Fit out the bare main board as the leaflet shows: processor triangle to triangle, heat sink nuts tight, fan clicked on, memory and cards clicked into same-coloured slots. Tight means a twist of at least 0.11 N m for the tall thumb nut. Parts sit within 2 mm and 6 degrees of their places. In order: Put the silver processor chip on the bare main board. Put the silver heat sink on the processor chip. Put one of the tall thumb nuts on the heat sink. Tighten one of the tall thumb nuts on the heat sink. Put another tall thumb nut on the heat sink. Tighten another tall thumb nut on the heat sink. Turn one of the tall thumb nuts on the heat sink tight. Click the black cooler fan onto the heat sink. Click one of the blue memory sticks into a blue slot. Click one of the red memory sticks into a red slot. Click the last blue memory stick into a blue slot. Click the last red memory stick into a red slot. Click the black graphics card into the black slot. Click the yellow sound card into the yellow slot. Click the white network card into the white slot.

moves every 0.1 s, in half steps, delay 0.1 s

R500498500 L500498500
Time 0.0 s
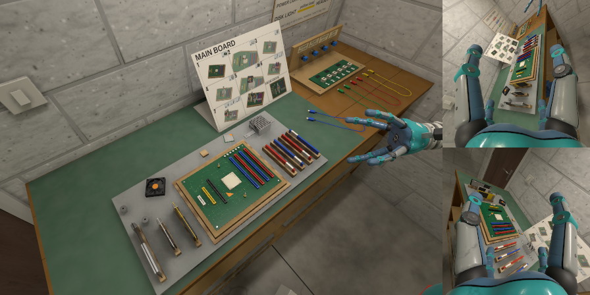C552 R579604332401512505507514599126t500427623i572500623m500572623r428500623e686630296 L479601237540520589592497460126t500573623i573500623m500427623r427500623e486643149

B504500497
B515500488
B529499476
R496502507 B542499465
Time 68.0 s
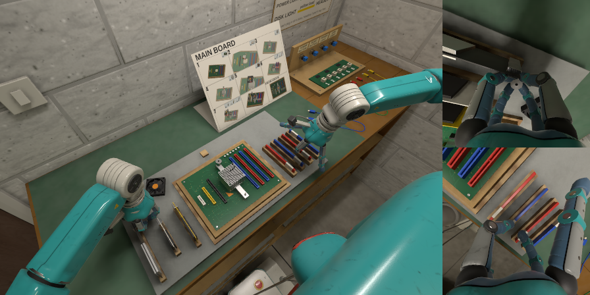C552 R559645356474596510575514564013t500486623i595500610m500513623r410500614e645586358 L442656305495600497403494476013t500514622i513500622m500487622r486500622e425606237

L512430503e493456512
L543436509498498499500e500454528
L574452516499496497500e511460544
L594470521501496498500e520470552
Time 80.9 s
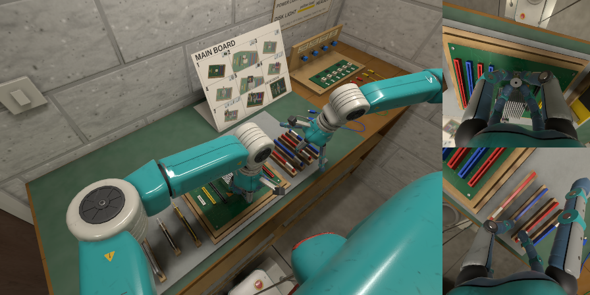C552 R559645356474596510575514564013t500486623i595500610m500513623r410500614e645586358 L514648323501600501520500402022t500518623i517500623m500483624r482500623e457585278

L501498498498382499500t500501501
L501498498500382500500r499500500
L500498500500380500500t500501500m500498500
L501498498500380500500m500499500
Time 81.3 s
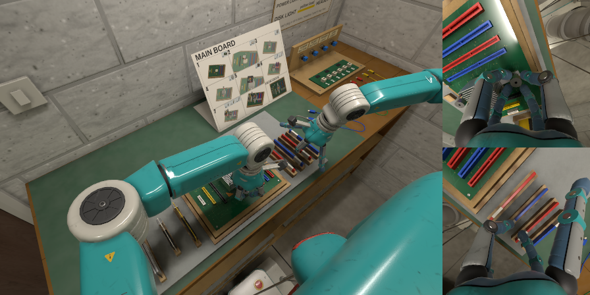C552 R559645356474596510575514564013t500486623i595500610m500513623r410500614e645586358 L515648323501600500589499454024t500519623i519500623m500481624r482500623e457586278

L501498498500382500500
L501496498500382500500
L501496498500382500500
L501498498500382500500e499516497
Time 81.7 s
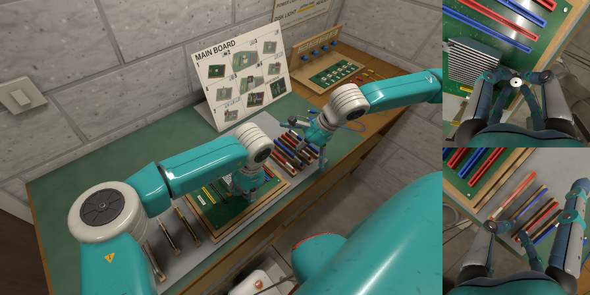C552 R559645356474596510575514564013t500486623i595500610m500513623r410500614e645586358 L514648323501600501592499540025t500519623i519500623m500481624r481500623e457587278

L500498500500382500500i501500500
L500498500500382500500
L501498498500382500500
L501498498500382500500
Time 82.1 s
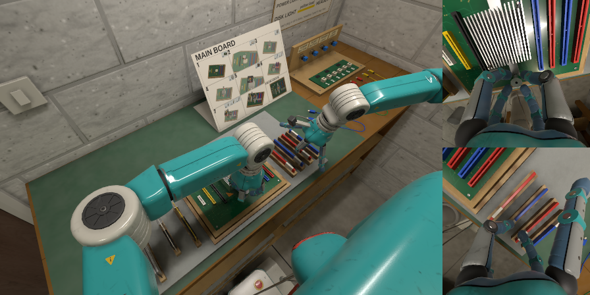C552 R559645356474596510575514564013t500486623i595500610m500513623r410500614e645586358 L514648323501600501527499596025t500519623i519500623m500481624r481500623e457590278

L501496498500382500500
L503496499500382500500
L503498499498382499500
L501498498498380499500
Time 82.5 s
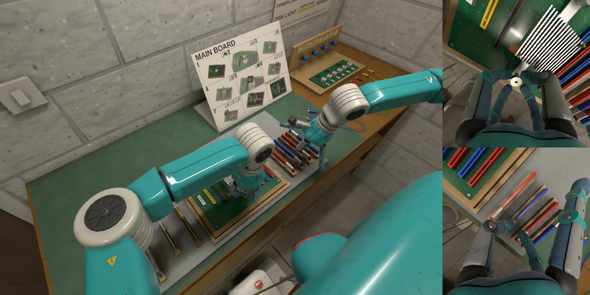C552 R559645356474596510575514564013t500486623i595500610m500513623r410500614e645586358 L515648323500600501442500582025t500519623i519500623m500481624r481500623e457591277

L499498497500380500500
L501498498500382500500
L501500498500382500500
L500502500500390500500t500497500i496500500m500505500r505500500
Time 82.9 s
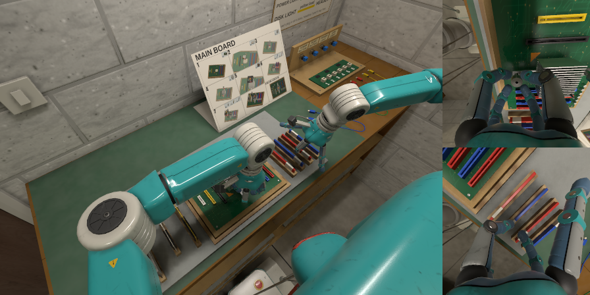C552 R559645355474596510575514564013t500486623i595500610m500513623r410500614e645586358 L514648323501600500400501506025t500519623i519500623m500481624r481500623e458594277

L500502500500430500500t500496500i495500500m500506500
L501502498t500496501i495500500m500506500r506500500
Lt500496500i495500500m500506499r505500499
Lt500499499i498500499m500504498r503500498
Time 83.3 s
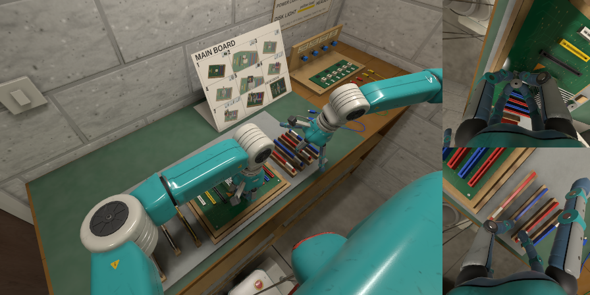C552 R559645356474596510575514564013t500486623i595500610m500513623r410500614e645586358 L514649323500600500406501465018t500516624i516500623m500485624r485500624e458596277

Lt500496497i493500496m500509495r508500495
L501500498t500492496i488500494m500513493r513500493
Lt500491495i487500493m500514492r515500492
Lm500513493r514500493
L501498498500526500500t500495497i492500496m500509496r510500496
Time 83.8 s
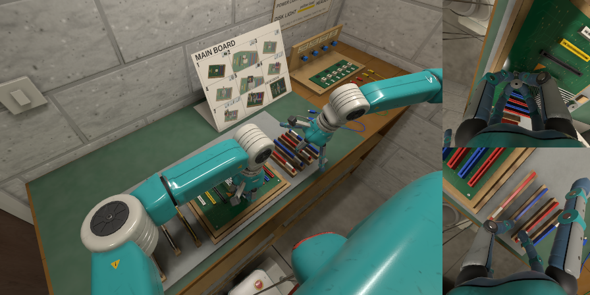C552 R559645356474596510575514564013t500486623i595500610m500513623r410500614e645586358 L514649323500600500406501465015t500515623i514500623m500486623r486500623e458596277

L501498498500574500500t500495498
L501498498500606500500
L501498498500616500500
L501498498500618500500t500494497i491500496m500510495r511500495
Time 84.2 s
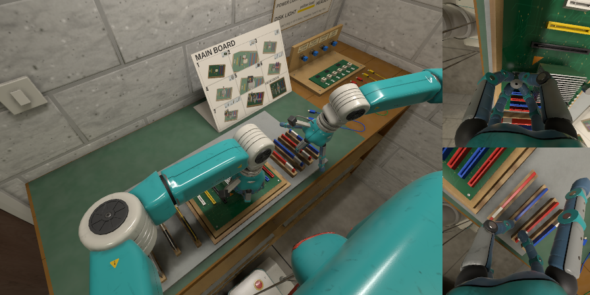C552 R559645355474596510575514564013t500486623i595500610m500513623r410500614e645586358 L514649323501600500401501511015t500515622i514500622m500486623r486500623e458594277

L501498498502618501500t500493496i489500495m500512494r512500494
L501498498502618501500t500492496i488500494m500513493r513500493
L501498498500620500500
L501498498500620500500m500513494
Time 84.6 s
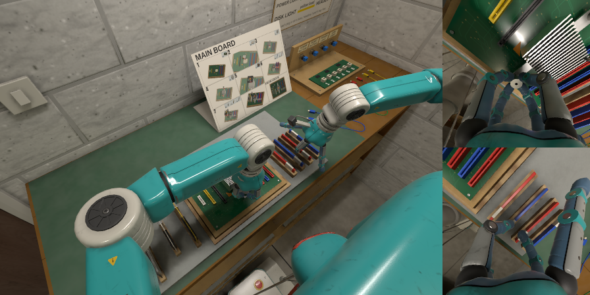C552 R559645356474596510575514564013t500486623i595500610m500513623r410500614e645586358 L514650323500600501446500584015t500514622i514500623m500486623r486500623e458591278

L501498498500618500500
L501498498502618501500
L501498498502620501500
L501498498500620500500e500500500
